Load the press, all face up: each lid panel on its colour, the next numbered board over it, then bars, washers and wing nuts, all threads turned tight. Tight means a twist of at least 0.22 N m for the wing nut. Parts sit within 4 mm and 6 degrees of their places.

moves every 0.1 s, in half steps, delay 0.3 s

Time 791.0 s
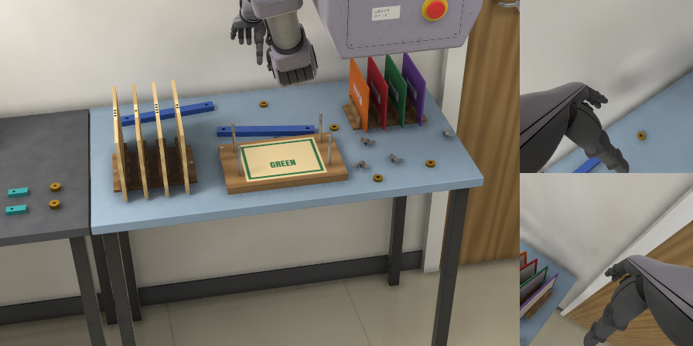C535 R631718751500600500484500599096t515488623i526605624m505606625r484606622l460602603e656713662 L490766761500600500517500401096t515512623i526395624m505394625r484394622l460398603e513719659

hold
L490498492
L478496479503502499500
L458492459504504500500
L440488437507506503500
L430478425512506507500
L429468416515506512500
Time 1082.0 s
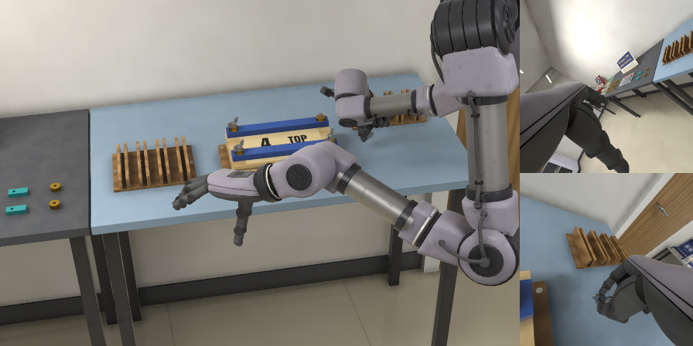C535 R561800709500600500564500577004t514532624i521559626m505544568r489541560l473539555e611728647 L474734544454589493578536448096t515512623i526395624m505394625r484394622l460398603e586721505

R495500504484478499500
R494498505477464499500
R491496503470452498500
R487494501468446497500
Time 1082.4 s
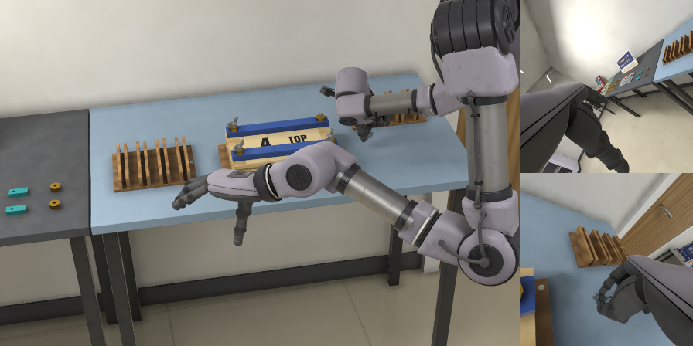C535 R561800708500600498562502579004t514532624i521559626m505544568r489541560l473539555e611728648 L474734543454589493578536448096t515512623i526395624m505394625r484394622l460398603e586721505

R484492499469444496500
R482490495470440494500t503506499i499493498
R481490492471440490500
R482486490474442489500
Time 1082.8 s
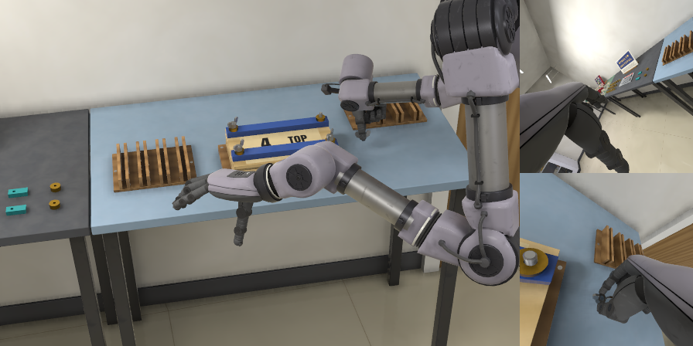C535 R559799708508597476529521593004t514533624i521559626m505544568r488541560l473539555e615727652 L474734544454589493578536448096t515512623i526395624m505394625r484394622l460398603e586721505

R482480490472440491500
R485474490473440494500
R490470490473440496500
R490468493474440502500
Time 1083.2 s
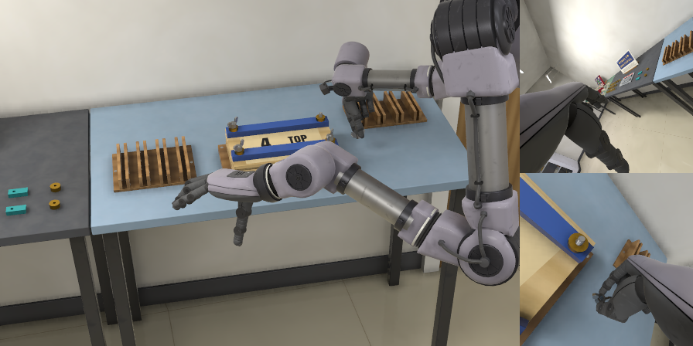C535 R555796706529589464488541590004t515532625i521559626m505544568r488541560l473539555e613726657 L474734544454589493578536448096t515512623i526395624m505394625r484394622l460398603e586721505

R492468494473440508500
R494470498474442514500
R494474501475442519500t501507498
R492478504476442525500i499492497m500500499
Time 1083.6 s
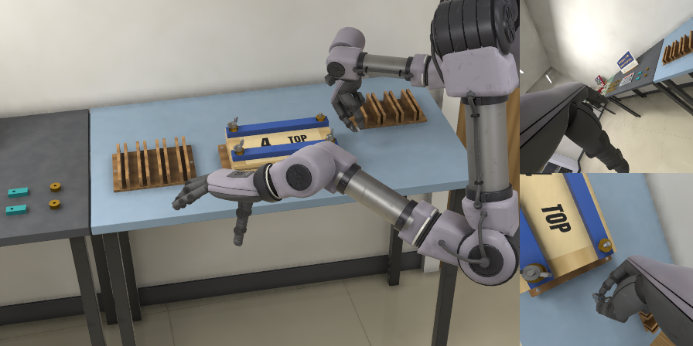C535 R553789704547581464451557566004t515532625i521559626m505544568r489541560l473539555e611725662 L474734544454589493578536448096t515512623i526395624m505394625r484394622l460398603e586721505

R488482506477444526500t501508498i499491497m500500498r500501499l500500499
R484482509480444525500t502509498i499490497r500501498l500501498
R482480509482442526500i499491497m500501498
R480478511482442526500
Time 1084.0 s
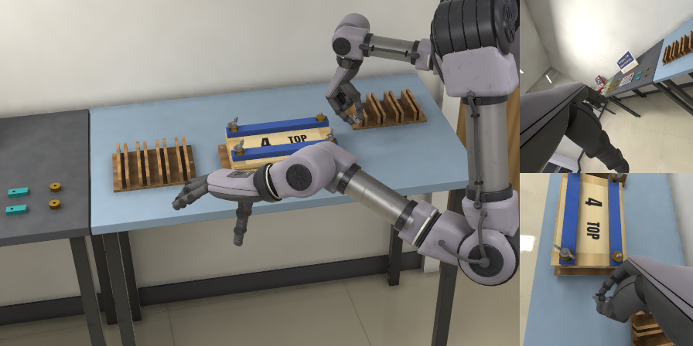C535 R552784705549582471421556526004t515532625i521558626m505544568r488541560l473539555e616723670 L474734544454589493578536448096t515512623i526395624m505394625r484394622l460398603e586721505

R478474511485442526500t502508498r500500499l500500499
R476472510489442524500
R475470507490438525500
R475472505492438526500
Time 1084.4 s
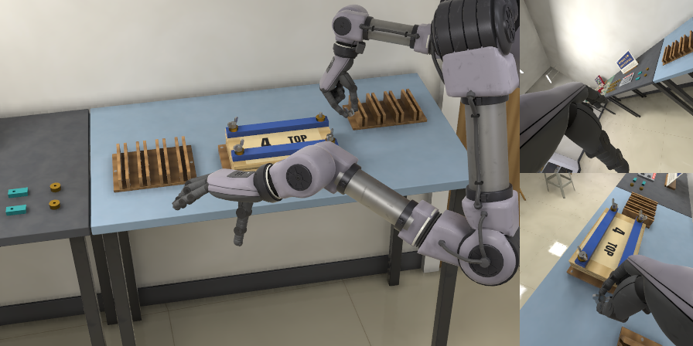C535 R548780707543588480410540481004t514532625i521558626m505545565r488542558l472539553e616719679 L474734544454589493578536448096t515512623i526395624m505394625r484394622l460398603e586721505

R473478504495440525500
R471486500496440527500
R468490500497440529500
R468498500496444531500
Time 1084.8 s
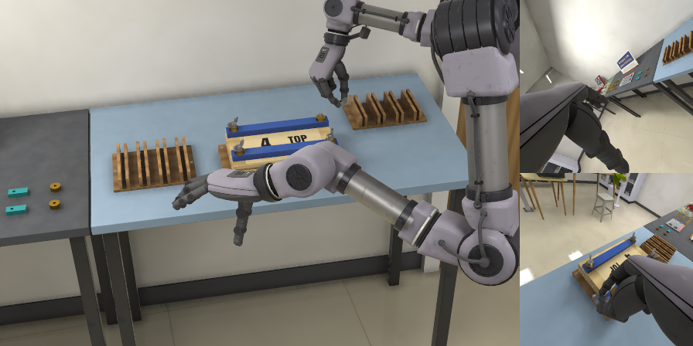C535 R542774709532595492423521439004t514532625i521558626m505545565r488542558l472539552e610716685 L474734544454589493578536448096t515512623i526395624m505394625r484394622l460398603e586721505

R468506497496448531500
R473508496499460526500
R482506498500474517500
R490504500500486510500
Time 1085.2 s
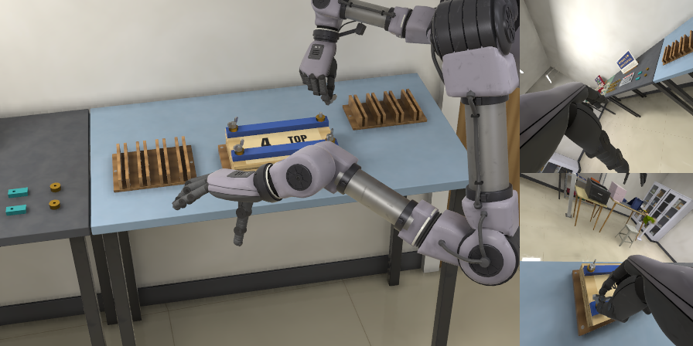C535 R534772709511599499454504411004t514532625i521558626m505545565r488542558l472539552e602714686 L474734544454589493578536448096t515512623i526395624m505394625r484394622l460398603e586721505

hold
hold
hold
R503510502
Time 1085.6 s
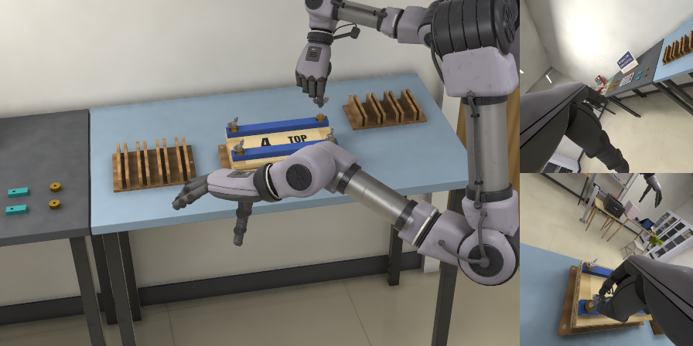C535 R530774709499600500470500405004t514532625i521558626m505545565r488542558l472539552e597714686 L474734544454589493578536448096t515512623i526395624m505394625r484394622l460398603e586721505

R506518502
R504522501
R502522501
R498518499
R495514497
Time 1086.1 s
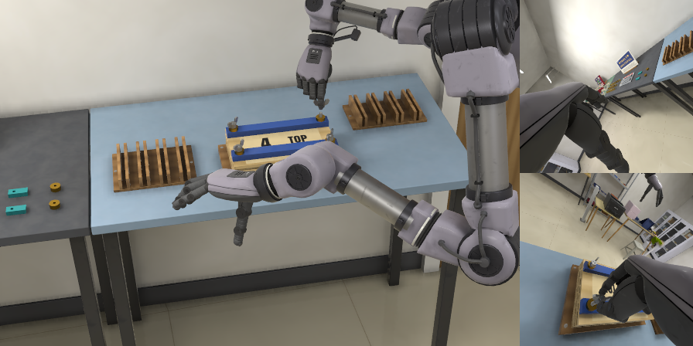C535 R530775709500600500470500405004t514532625i521558626m505545565r488542558l472539552e597714685 L474734544454589493578536448096t515512623i526395624m505394625r484394622l460398603e586721505

R497512498
R500512500
hold
R502504501t503508498i499493498m500500499
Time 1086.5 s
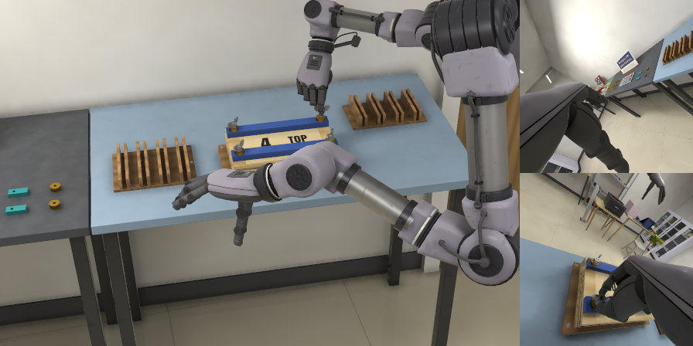C535 R530780709500600500470500405004t514532625i521558626m505545565r488542558l472539552e595714684 L474734544454589493578536448096t515512623i526395624m505394625r484394622l460398603e586721505

Rt503507498i499494498
Rt503506498i499494498m500499501r500500501l500500501
R503502499t502505499i499495498
R501500498t501501500i500498500m500500501
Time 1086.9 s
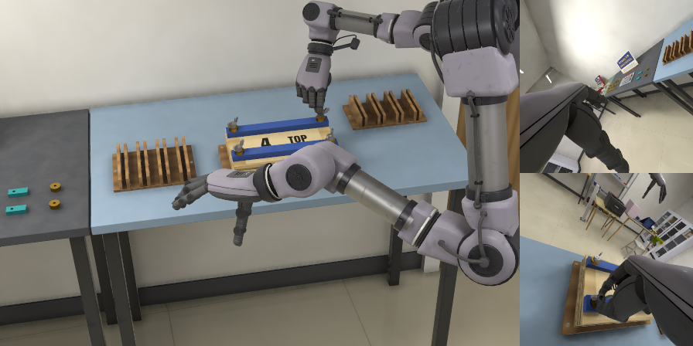C535 R530781709499600500470500405004t514532625i521558626m505545565r488542558l472539552e594714684 L474734544454589493578536448096t515512623i526395624m505394625r484394622l460398603e586721505

Rt500499500i500500501m500501499r500500499l500500499
R499498502i500501500r500500499l500500499
R495498504t500499500
R492496509t500499500i500501499
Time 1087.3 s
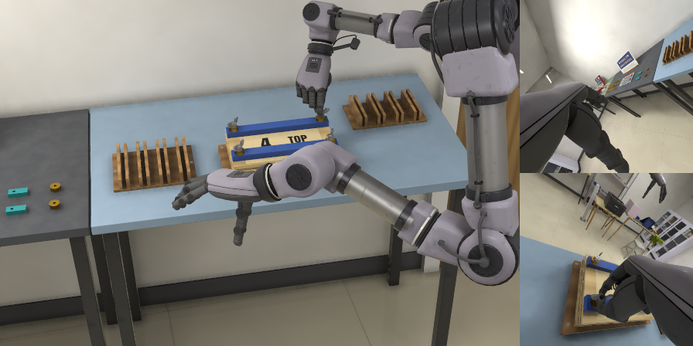C535 R530781709500600500470500405004t514532625i521559626m505544566r488542559l472539553e594714684 L474734544454589493578536448096t515512623i526395624m505394625r484394622l460398603e586721505

R487496513500498500500t500497500i500503499
R485498519t500494500i501507499m500499503r500499502l500499502
R486498524t501492500i501510499m500499505r500499505l500499504
R491498530t501490500i501511499m500500506r500499506l500499505
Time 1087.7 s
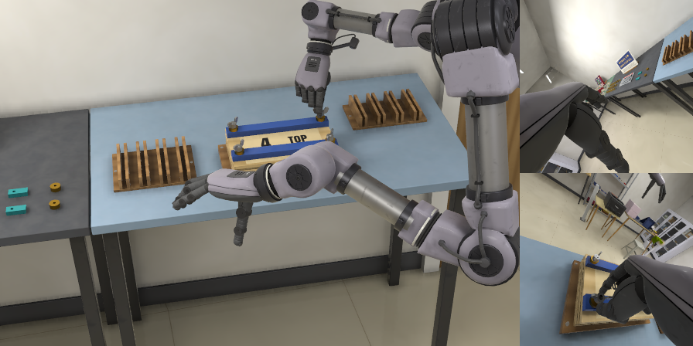C535 R530781709500600500470500405007t514531625i522561627m505545565r488542558l472539552e593713685 L474734544454589493578536448096t515512623i526395624m505394625r484394622l460398603e586721505

R500500536500498500500i501507500m500500506r500499505l500499505
R512500535t500496500r500499504
R521498529500498500500t500499500m500499503
R530500516i500496500l500500501
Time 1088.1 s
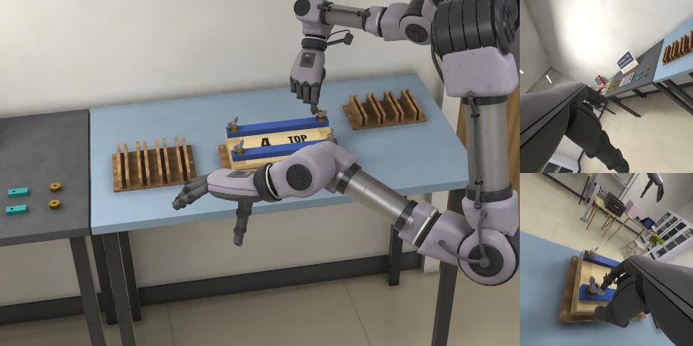C535 R527781715500600499470499404020t515523625i523571625m505544569r489541562l473538556e586709687 L474734544454589493578536448096t515512623i526395624m505394625r484394622l460398603e586721505

R534500504i499494500
R535500492501498498500
R531500480i500496499
R522500469500496500500
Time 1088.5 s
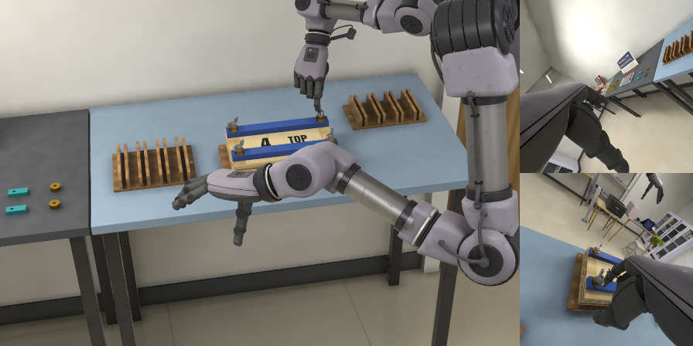C535 R529780720499600499472499404027t515519625i523578626m505543574r489540566l473537559e586706691 L474734543454589493578536448096t515512623i526395624m505394625r484394622l460398603e586721505

R512502465
R498502464i500504501
R481502468i500505501
R468502480500498500500i501506501
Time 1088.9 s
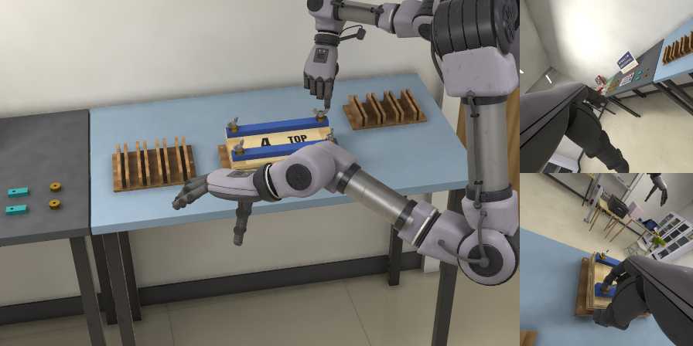C535 R535780718500600500472500404022t515519625i522569625m505543574r489540566l473538559e596711689 L474734544454589493578536448096t515512623i526395624m505394625r484394622l460398603e586721505

R463502494i501506501
R464502510500498500500
R470502518
R477500526
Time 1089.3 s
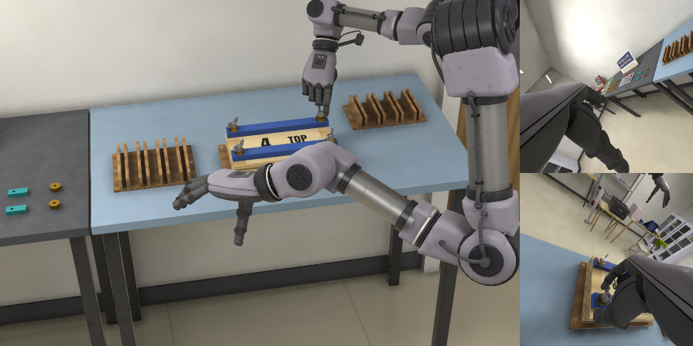C535 R533780711500600500474500403023t515519625i523571625m505543574r489540566l473538559e595713686 L474734544454589493578536448096t515512623i526395624m505394625r484394622l460398603e586721505

R486500531500498500500
R501500534i500497500
R512498532i500495499
R525498524502498501500i499494499
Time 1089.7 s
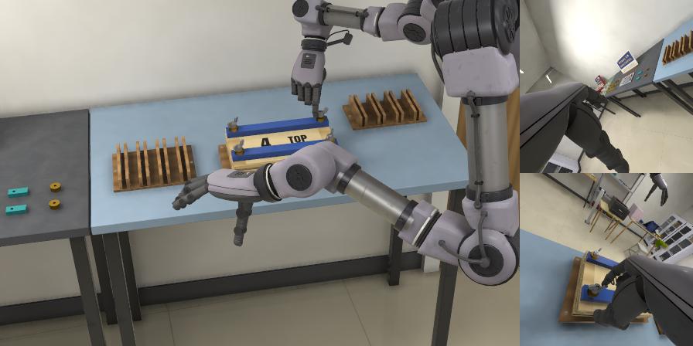C535 R527781713500600499475499403026t515519625i523577626m505543574r489540566l473538559e584708687 L474734543454589493578536448096t515512623i526395624m505394625r484394622l460398603e586721505

R533498513i499493499
R534500499i499493499
R533500487
R529500476499498497500
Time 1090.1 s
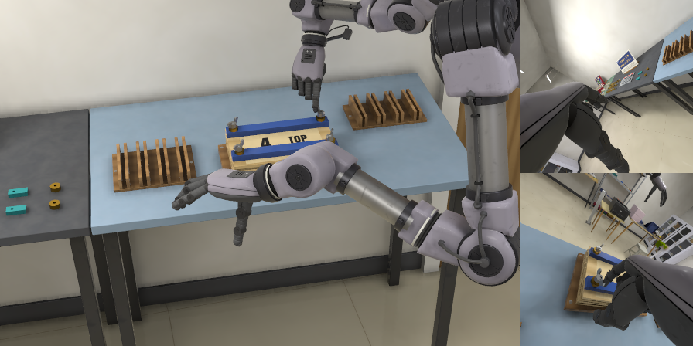C535 R528781720499600499477499403026t515519625i523578626m505543574r489540566l473538559e581704690 L474734543454589493578536448096t515512623i526395624m505394625r484394622l460398603e586721505

R524502468
R509502462500496500500
R494502462i500504501
R477502470i500505501
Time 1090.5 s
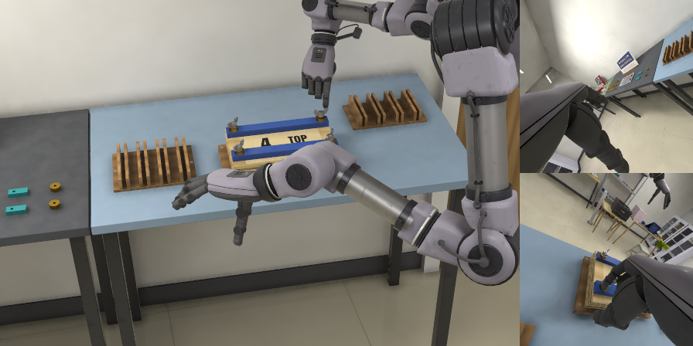C535 R535780718500600500477500403022t515519625i522569625m505543574r489540566l473538559e591709690 L474734544454589493578536448096t515512623i526395624m505394625r484394622l460398603e586721505

R465504483i501506501
R463502501499498502500i501506501
R468502515i500505501
R475500522500498500500i500504501
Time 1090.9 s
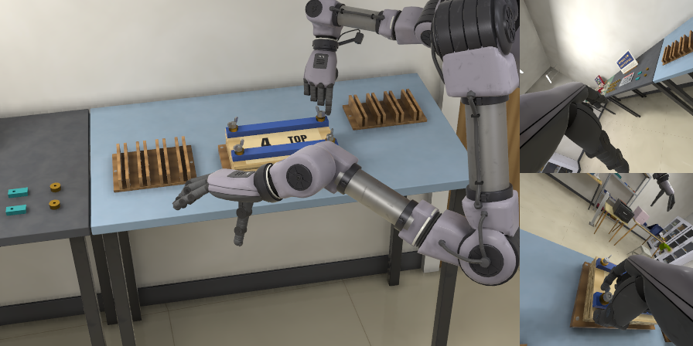C535 R534780711500600500479500402022t515519625i522569625m505543574r489540566l473538559e594713686 L474734544454589493578536448096t515512623i526395624m505394625r484394622l460398603e586721505

R480500525i500501500
R488500531i500498500
R498500535i500496499
R513498531500498500500i499494499
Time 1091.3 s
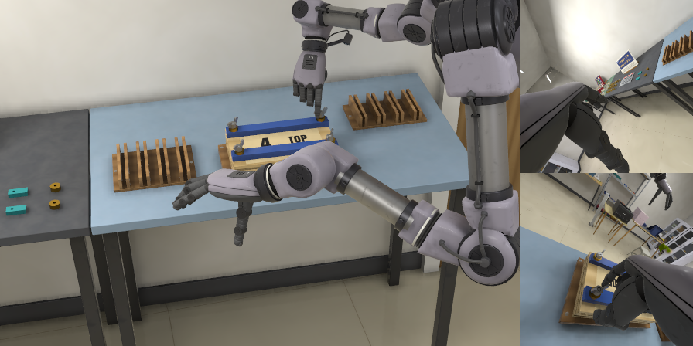C535 R528781713500600499481499402026t515519625i523577626m505543574r489540566l473538559e584709686 L474734544454589493578536448096t515512623i526395624m505394625r484394622l460398603e586721505

R526498523i499493499
R533498508501498498500i499493499
R535498495i499493499
R533500484
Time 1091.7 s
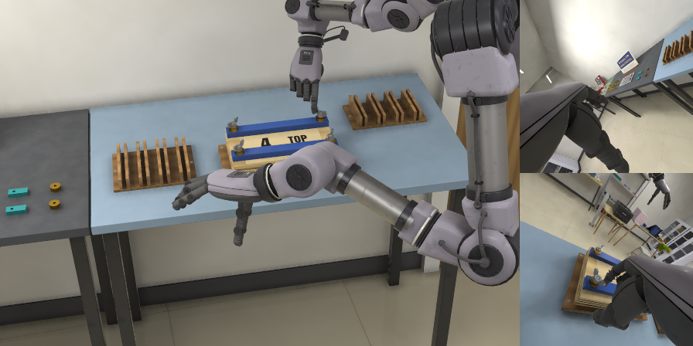C535 R526781718499600499481499402027t515519625i523579626m505543574r489540566l473538559e577702690 L474734543454589493578536448096t515512623i526395624m505394625r484394622l460398603e586721505

R530502474500498500500i500498500
R520502468
R510502461498498499500i500503501
R492504463498496499500i500505501
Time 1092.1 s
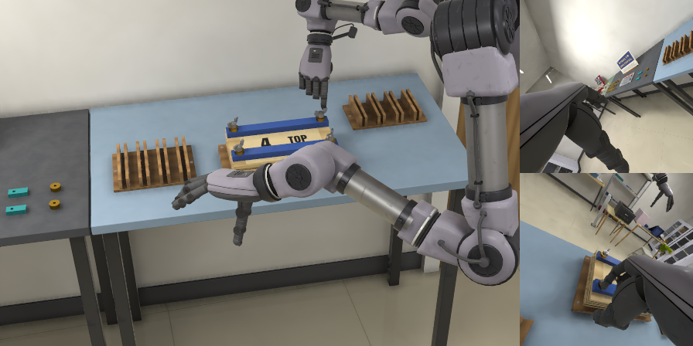C535 R533780719500600500482500402022t515519625i523570625m505543574r489540566l473538559e587707690 L474734544454589493578536448096t515512623i526395624m505394625r484394622l460398603e586721505

R473504472i501507501
R464502490i501507501
R464502507i501506501
R470500516500498500500
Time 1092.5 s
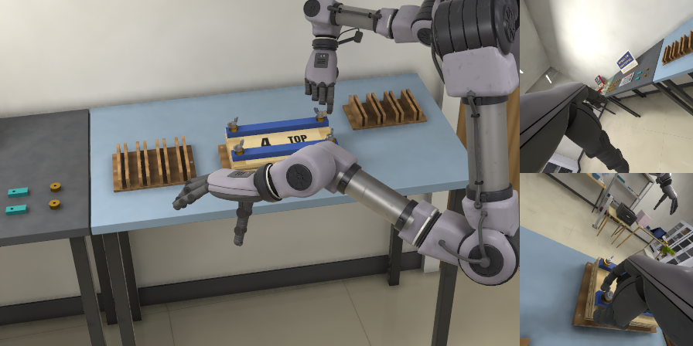C535 R536780713500600500483500401021t515519625i522568625m505543574r489540566l473538559e593712686 L474734544454589493578536448096t515512623i526395624m505394625r484394622l460398603e586721505

R474500521i500502500
R481500528502498501500
R489500534i500498500
R505500532i500495500
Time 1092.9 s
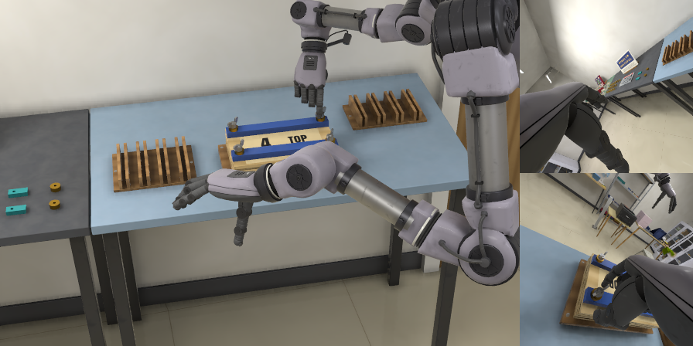C535 R528781712500600499485499401025t515519625i523576626m505543574r489540566l473538559e583708686 L474734544454589493578536448096t515512623i526395624m505394625r484394622l460398603e586721505

R517498529i499493500
R529498518500498500500i499492499
R534498504i499491499
R533500491501498498500
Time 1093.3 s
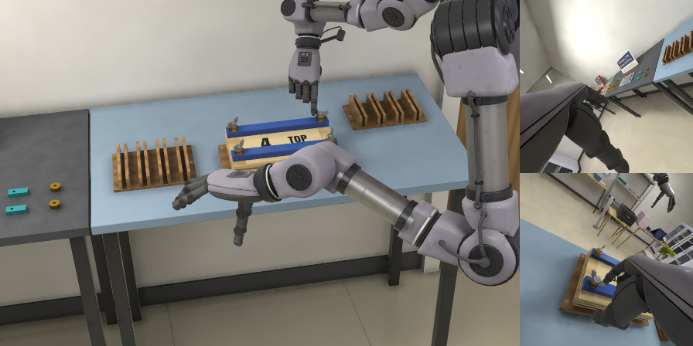C535 R526781718500600499486499401027t515519625i523580626m505543574r489540566l473538559e574701689 L474734543454589493578536448096t515512623i526395624m505394625r484394622l460398603e586721505

R531500483i500496499
R528502473500498500500
R524502465i500502500
R507504461498498499500i500504501
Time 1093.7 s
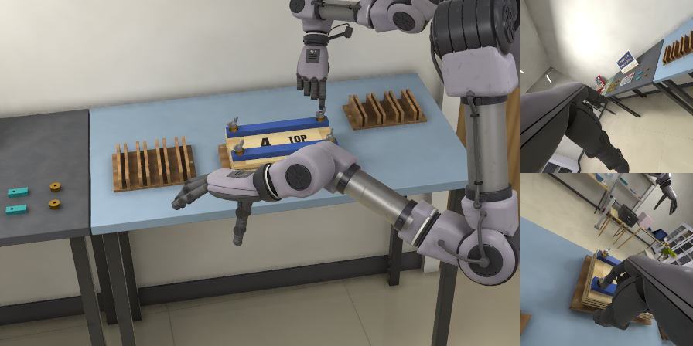C535 R531781720500600500487500401023t515519625i523571625m505543574r489540566l473538559e582705690 L474734544454589493578536448096t515512623i526395624m505394625r484394622l460398603e586721505

R486504464498496499500i501506501
R468502480i501507501
R463502497i501507501
R476500503
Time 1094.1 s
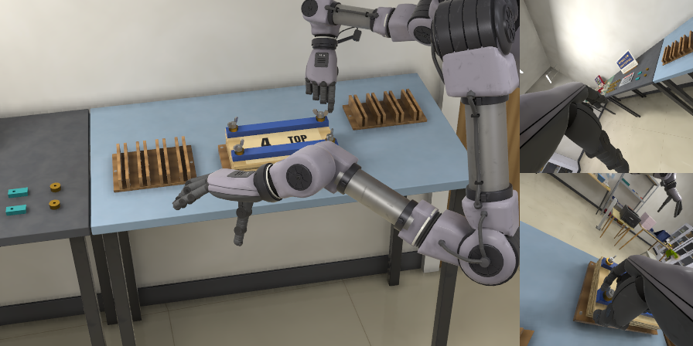C535 R536781714500600500488500401021t515519625i522567624m505543574r489540566l473538559e591711687 L474734544454589493578536448096t515512623i526395624m505394625r484394622l460398603e586721505

hold
R497500501
R497500501
hold
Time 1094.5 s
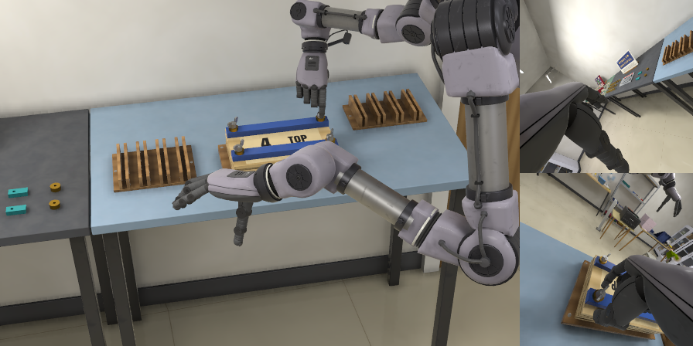C535 R530781712500600499490499401024t515519625i523574625m505543574r489540566l473538559e584709685 L474734544454589493578536448096t515512623i526395624m505394625r484394622l460398603e586721505

hold
R499492497500492500500t500503500i500499500
R501484496500484500500t500506500i500495500
R501480491501482498500t500510500i499491500
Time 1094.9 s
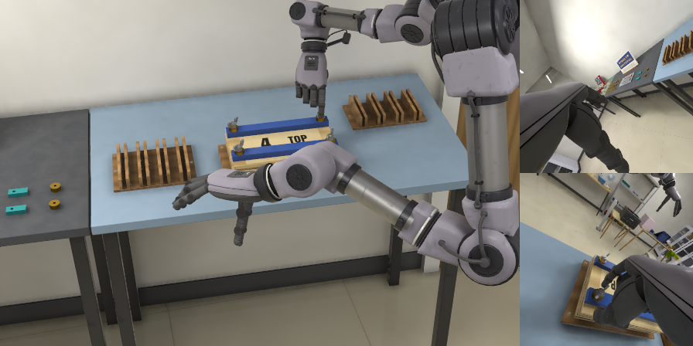C535 R530781712500600500490500401025t515519625i523576626m505543574r489540566l473538559e584709685 L474734544454589493578536448096t515512623i526395624m505394625r484394622l460398603e586721505

R503484488501482498500t500505500i499489500
R503490488500486500500t500505500i500494500
R502496489500490500500t500504500i500495500
R503502492t500504499i500496499
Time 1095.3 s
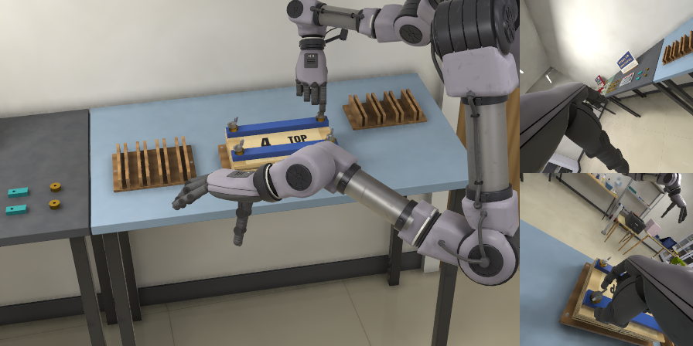C535 R530778711500600500499500400017t515525625i523571626m505543574r489540566l473538559e583710684 L474734544454589493578536448096t515512623i526395624m505394625r484394622l460398603e586721505

R502506494t501511497i499488497m500500498r500501498l500500498
R501510498t500500499i500499500m500501500r500501500l500500501
R500516500t500504499i500496499m500500499r500500499l500500499
R500518500t499496502i500505502m500500501r500500501l500500501
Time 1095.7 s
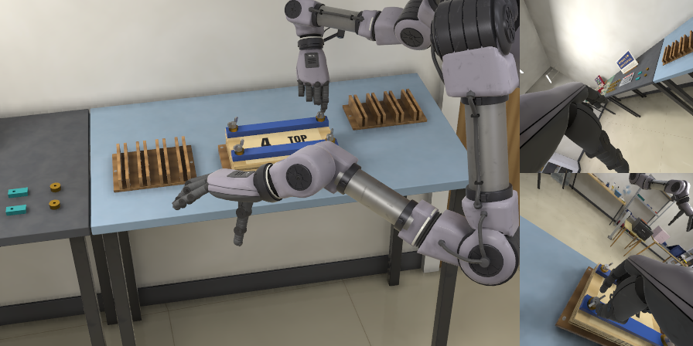C535 R530777708500600500507500400008t515530624i522563626m505543574r489540566l473538559e583711683 L474734544454589493578536448096t515512623i526395624m505394625r484394622l460398603e586721505

R498516499500506500500i500503501
R499510502500542500500t500496501r500500501
R499504504500580500500
R504502505500598500500
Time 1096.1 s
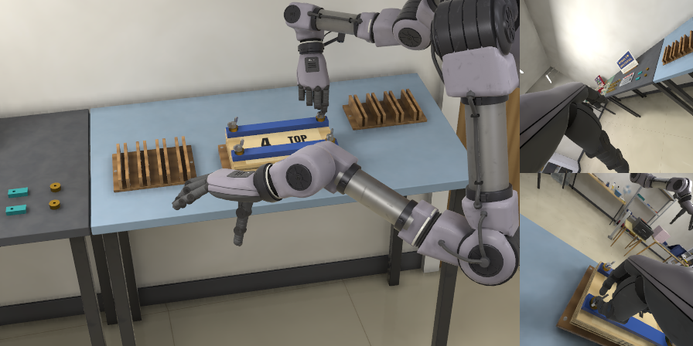C535 R530780708501600500507500400002t515534623i521558625m505543573r489540565l473538559e582710682 L474734544454589493578536448096t515512623i526395624m505394625r484394622l460398603e586721505

R502500504501600503500t501500500
R503500502501602503500
R503500502499600502500
R502500501499600502500i500498499
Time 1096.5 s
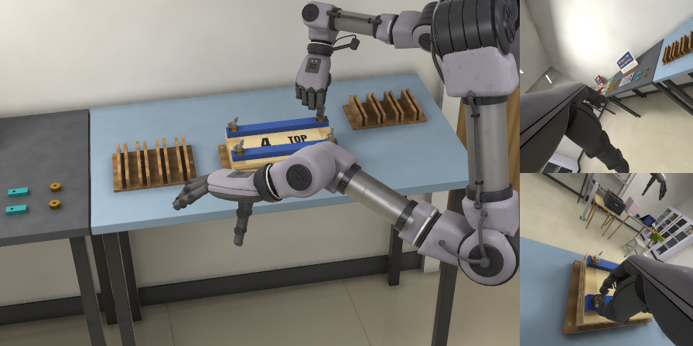C535 R530782709501600500459501409007t514530624i522563626m505543574r489540566l473538559e597715684 L474734544454589493578536448096t515512623i526395624m505394625r484394622l460398603e586721505

R502500501502602501500t502501500
R503500499502602501500
R504498501503600502500
R504498501503602502500t502502500
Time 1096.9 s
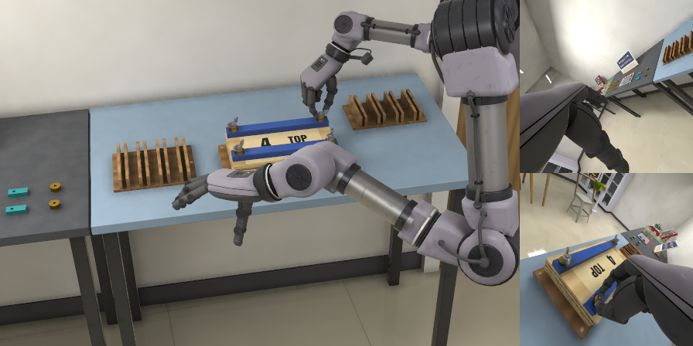C535 R531782709502600500412501453007t514530624i522563626m505543574r489540566l473538559e618719679 L474734544454589493578536448096t515512623i526395624m505394625r484394622l460398603e586721505

R503500499502600501500i500497500
R503500499503600499500
R503498499503602499500
R504500498503600499500t503502500i500497499
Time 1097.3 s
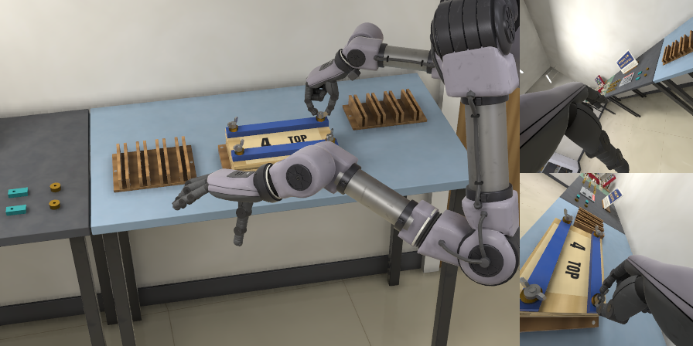C535 R531782710501600499404501528007t514531624i522563626m505543574r489540566l473538559e624725662 L474734543454589493578536448096t515512623i526395624m505394625r484394622l460398603e586721505

R504500498503600499500
R504500498502600497500i500496499
R504500498501602498500t505503500
R504500498501600498500t506503499
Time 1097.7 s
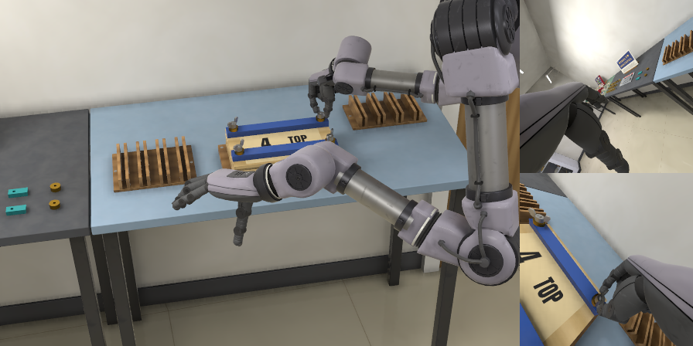C535 R532782709500600499458501591008t513530625i522563626m505543574r489540566l473538559e613728647 L474734543454589493578536448096t515512623i526395624m505394625r484394622l460398603e586721505

R504500498501602498500t507503499i500496498
R502500497501600498500t508504499i500496498
R502498497501594498500
R502498497499560497500t509504499i500496499
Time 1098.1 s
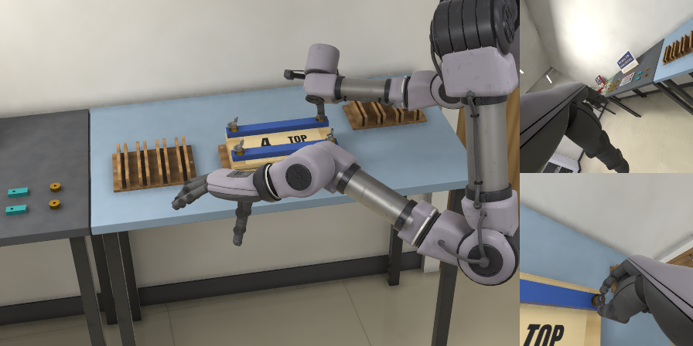C535 R532782709500600499531501595008t512530625i522562626m505543574r489540566l473538559e596726645 L473734544454588493578536448096t515512623i526395624m505394625r484394622l460398603e587721505

R504498498499522497500t507504499i500497499
Rt505507499i500495499m500500499r500500499l500500499
Rt504509498i499493498m500500497r500500497l500500497
R504498498500510500500t504510498
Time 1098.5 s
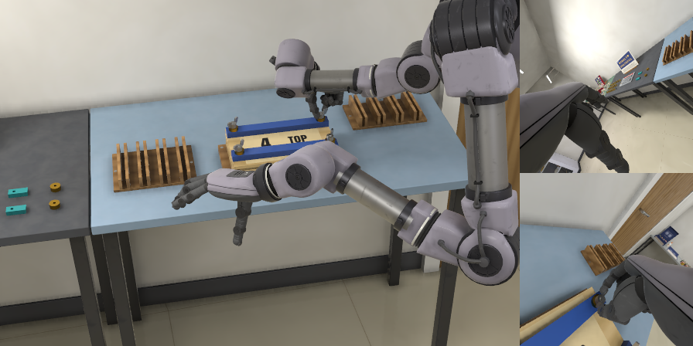C535 R532782708500600500580500560008t512530624i522562625m505543574r489540566l473538559e580720652 L473734544454588493578536448096t515512623i526395624m505394625r484394622l460398603e586721505

R502500497499540502500m500500497r500500497
R503500495497572501500t505507499i499495499m500500497r500500497l500500498
R502498494498588499500t507506499m500500497l500500498
R500498493498588499500t507505500i500497499m500500497r500501498l500501498
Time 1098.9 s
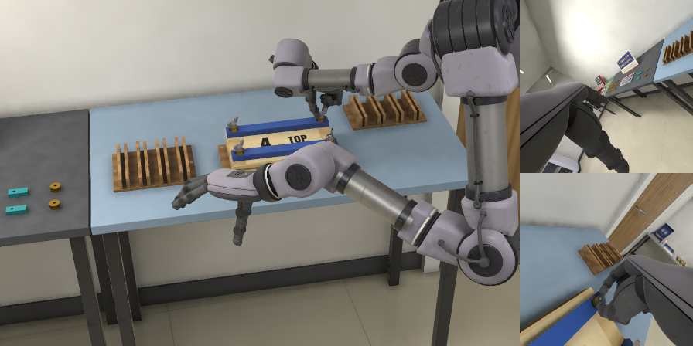C535 R532782708501600501582499558007t511531624i522562625m505543572r489540564l473538558e579719652 L473734544454589493578536448096t515512623i526395624m505394625r484394622l460398603e586721505

R500498493498556499500t507504500m500500499
R501498491497522501500t508503500i500498499m500500501r500501500l500501501
Rm500500502r500500502
Rt511503500m500500503l500500502
